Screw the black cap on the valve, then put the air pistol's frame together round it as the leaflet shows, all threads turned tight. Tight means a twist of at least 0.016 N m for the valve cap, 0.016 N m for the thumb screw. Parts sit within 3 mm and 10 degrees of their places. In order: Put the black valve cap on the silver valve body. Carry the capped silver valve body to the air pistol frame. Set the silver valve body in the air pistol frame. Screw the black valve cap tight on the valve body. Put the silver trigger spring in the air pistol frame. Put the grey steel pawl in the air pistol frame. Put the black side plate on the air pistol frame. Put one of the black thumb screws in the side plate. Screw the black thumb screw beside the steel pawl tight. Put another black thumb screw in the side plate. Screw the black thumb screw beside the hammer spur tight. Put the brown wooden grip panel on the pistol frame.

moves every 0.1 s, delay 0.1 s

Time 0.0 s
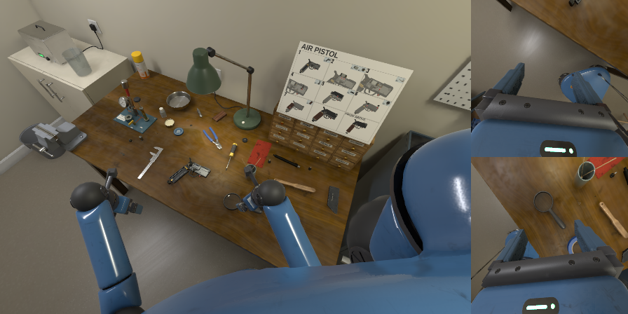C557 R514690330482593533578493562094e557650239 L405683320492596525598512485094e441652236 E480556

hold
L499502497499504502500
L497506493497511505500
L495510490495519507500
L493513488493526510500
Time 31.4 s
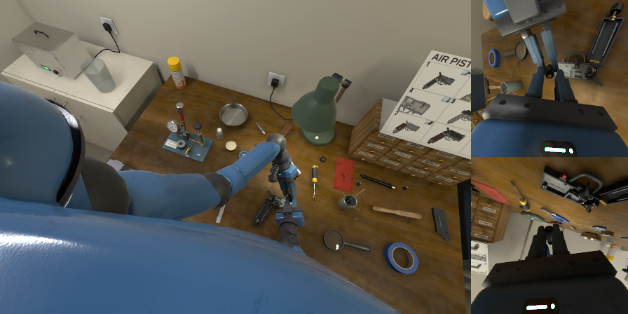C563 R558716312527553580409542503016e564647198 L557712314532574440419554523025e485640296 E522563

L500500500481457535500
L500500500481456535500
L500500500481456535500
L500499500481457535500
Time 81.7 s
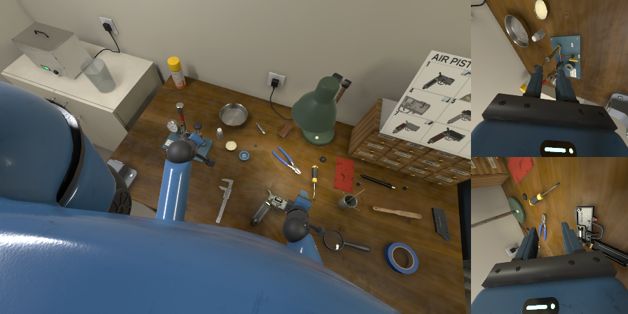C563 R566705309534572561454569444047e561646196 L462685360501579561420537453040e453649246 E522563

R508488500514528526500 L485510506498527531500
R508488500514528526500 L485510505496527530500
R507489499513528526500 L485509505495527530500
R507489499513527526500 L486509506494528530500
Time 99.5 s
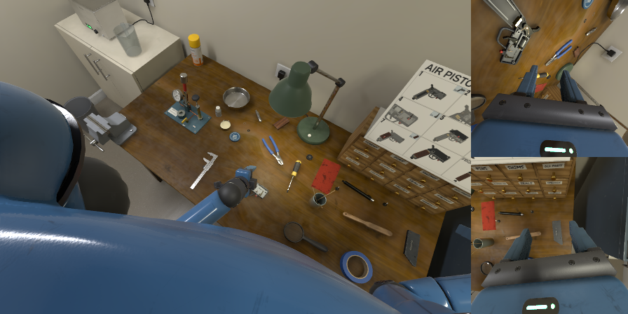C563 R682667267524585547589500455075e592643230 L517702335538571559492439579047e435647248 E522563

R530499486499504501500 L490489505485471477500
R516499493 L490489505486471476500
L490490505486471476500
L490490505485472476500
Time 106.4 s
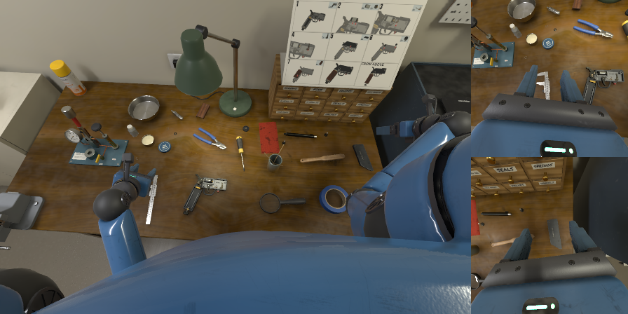C563 R635667371493586551599500514075e582639289 L419668319490572569596526487047e456647207 E485563

E449500
hold
hold
hold
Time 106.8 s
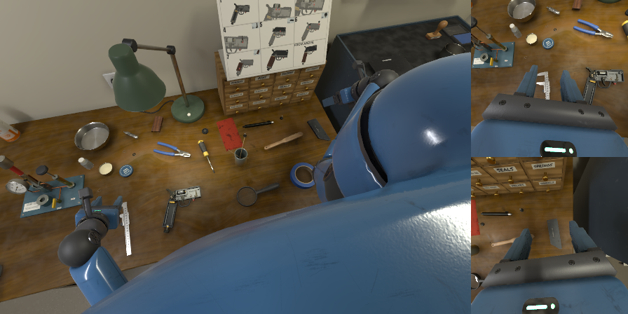C563 R599667398481586548593500536075e567639307 L402668298474572565596526509047e463647198 E471563

hold
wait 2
R500511500
R500525500
R499539500
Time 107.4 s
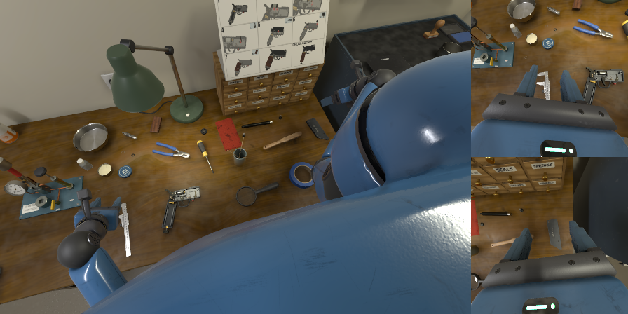C563 R598671399481586548593501537075e566640306 L401668297474572565596526510047e463647198 E471563

R500548500
R500553500
R500553500
R499548500
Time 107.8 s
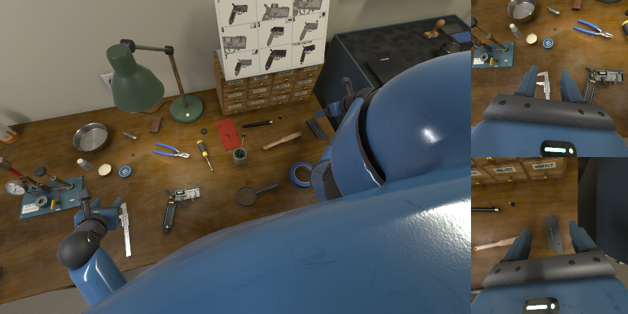C563 R598692399480586548593501537075e565641305 L401668297474572565596526510047e463647198 E471563

R499539499
R500528499
R500519500
R501510500
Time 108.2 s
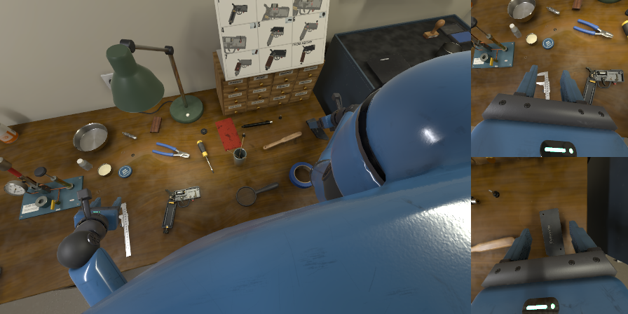C563 R598707399480586548593501537075e566640306 L401668297474572565596526510047e463647198 E471563

hold
hold
hold
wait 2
R499499500
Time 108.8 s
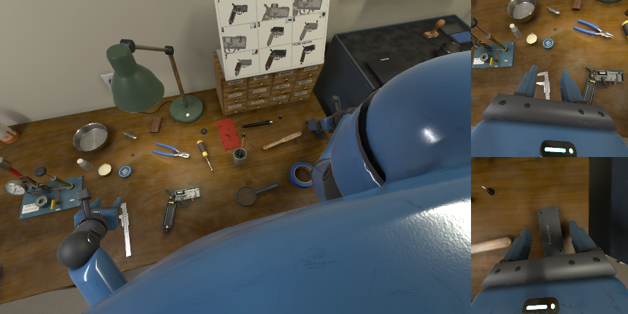C563 R598710399481586548593500537075e566640306 L401668297474572565596526510047e463647198 E471563

hold
hold
hold
R500503500500500500481
R500506500
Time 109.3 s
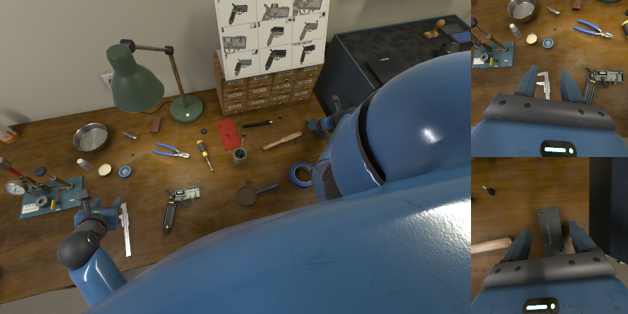C563 R598710399481586548593500537075e566640306 L401668297474572565596526510047e463647198 E471563

R501507500
R501507499500499500500
R500506499
R500506500
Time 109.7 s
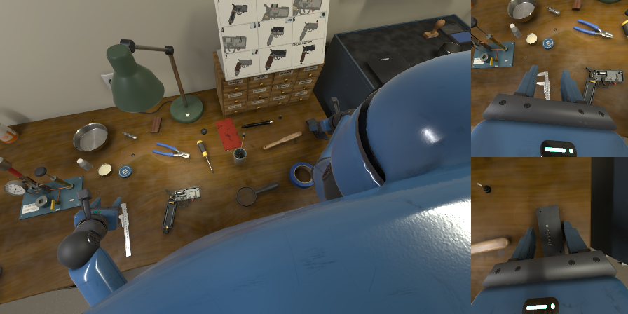C563 R598713399480586548593500537056e567639307 L401668297474572565596526510047e463647198 E471563

R500504500
R500502500
hold
hold
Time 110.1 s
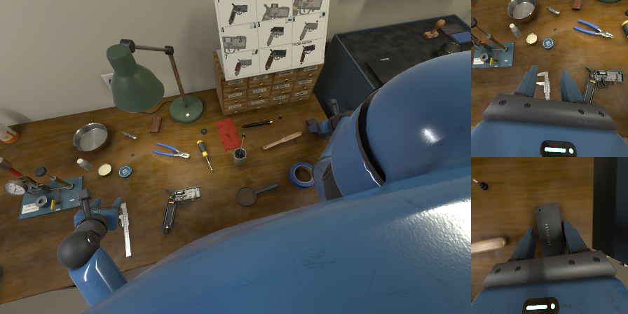C563 R598714399480586548593500538056e567639308 L401668297474572565596526510047e463647198 E471563

R500500500500500500483
hold
hold
hold
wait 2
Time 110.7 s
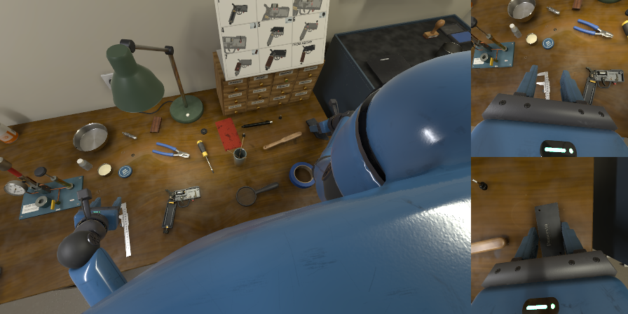C563 R598715399480586548593500537046e567639308 L401668297474572565596526510047e463647198 E471563

hold
hold
R497488501501498500490 L490496497500498500500
R493475501502495499500 L479492493500496500500
R482465501505487498500 L468488489499492500500
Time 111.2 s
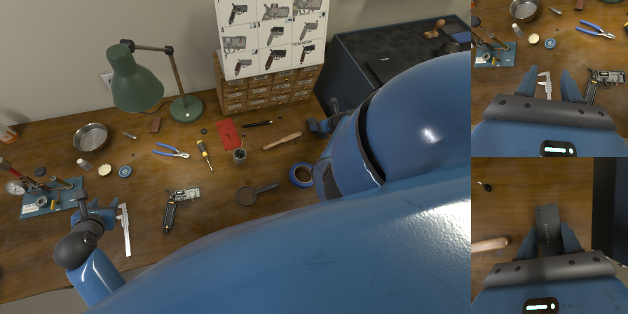C563 R597709399479585548591499541046e566640306 L397666296472572564596526513047e463648200 E471563

R469461499508478498500 L460485487499489501500
R457461497511470496500 L456484486500488501500
R450464495513465495500 L457484486500488501500
R449467493514463494500 L464486489499490501500
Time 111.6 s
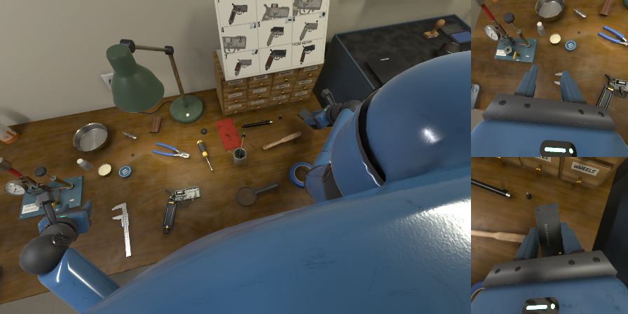C563 R580693398464579549566485573046e560644300 L379660290461572558592527529047e458650210 E471563

R449470492514461492500 L472489491499493501500
R451476492512461490500 L485494495
R453481493510461487500
R454490496506462485500 L500500500
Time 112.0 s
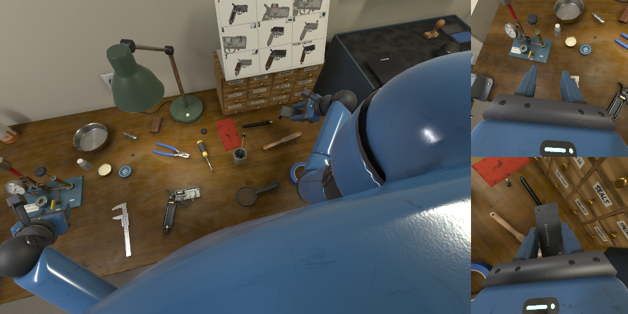C563 R561683395452578540519465592046e556645299 L371657288457572555590527534047e454651214 E471563

R454499500502463483500
R453508503499462481500
R451515503498463482500
R448518499498463483500
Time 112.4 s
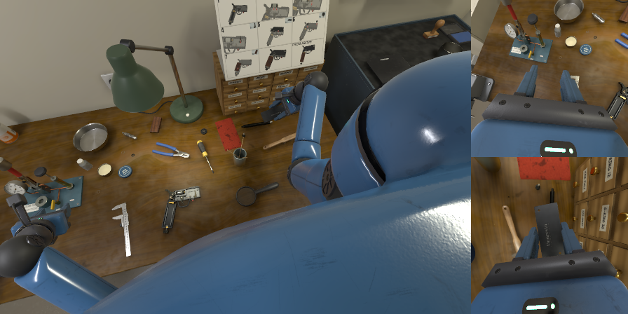C563 R537685395460591511450469581046e548641311 L371657288457572555590528534047e454651214 E471563

R446518494499462485500
R446515488499461487500
R446512483498460488500
R446510479498460489500
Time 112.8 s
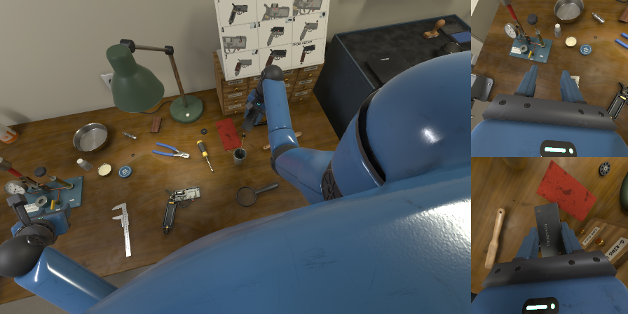C563 R513692391481598490408486536046e535637318 L371657288457572555590528534047e454651214 E471563

R447508476498461491500
R449506473498460492500
R450504469497460492500
R452502466497460492500
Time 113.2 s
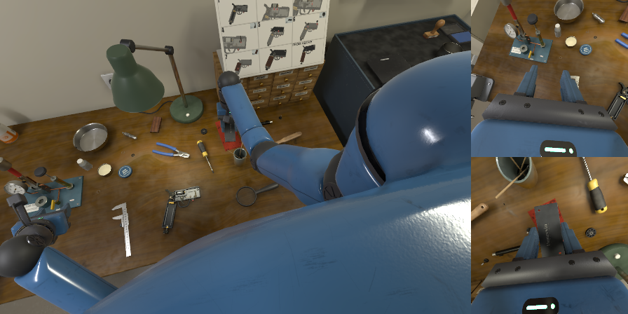C563 R490696379505598482403500476046e520635317 L371657288457572555590528534047e454651213 E471563

R455502464497460492500
R457501461496460492500
R458500459495460492500
R460500457494460492500
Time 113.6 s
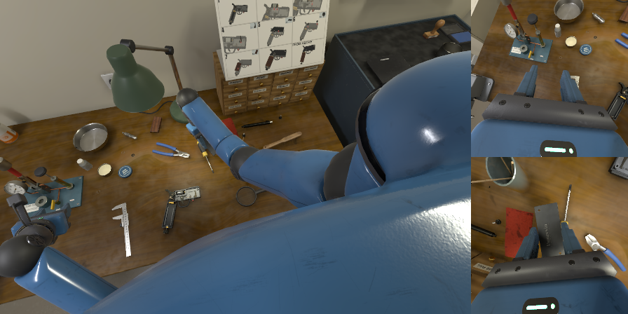C563 R472696365525596485430508429046e510634312 L371657288457572555590528534047e454651214 E471563

R463501455494461492500
R467502454494462491500
R471503456495465491500
R476505462495470493500
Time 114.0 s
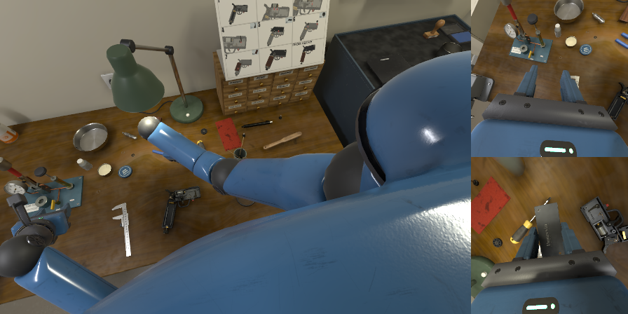C563 R455698343545589500490505401046e495632300 L371657288457572555590528534047e454651214 E471563

R482508469496476494500
R490511478497484495500
R495512487498491497500
R498508495
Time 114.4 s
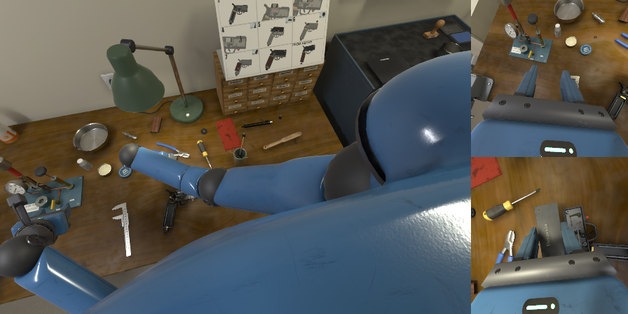C563 R449701333551586509516500401046e490630295 L371657288457572555590528534047e454651214 E471563

hold
R500499500500500501500
hold
hold
